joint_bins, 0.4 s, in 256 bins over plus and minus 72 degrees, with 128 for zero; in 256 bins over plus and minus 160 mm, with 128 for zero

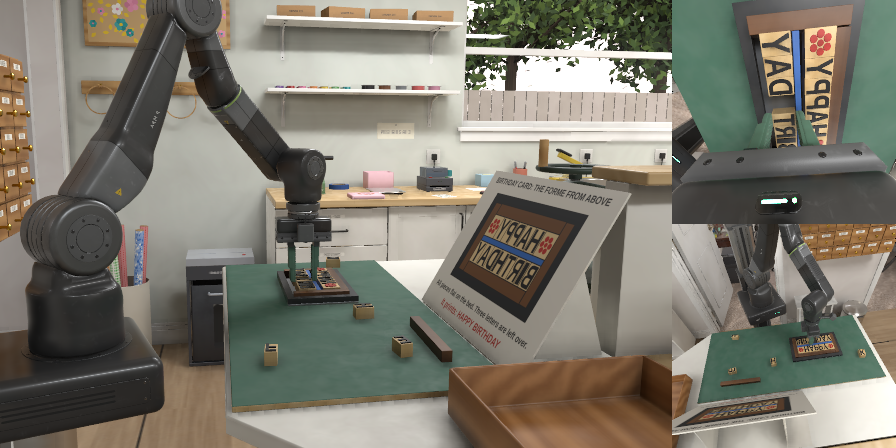R joints -21 38 95 0 47 -52, 509 99 46, 0 0 -100, 95 -30 0, 33. Torso joints 482. Camera -27 -1054 355, 46 87 -16, 88 -47 0

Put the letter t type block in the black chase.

128 128 128 128 127 128 112 128
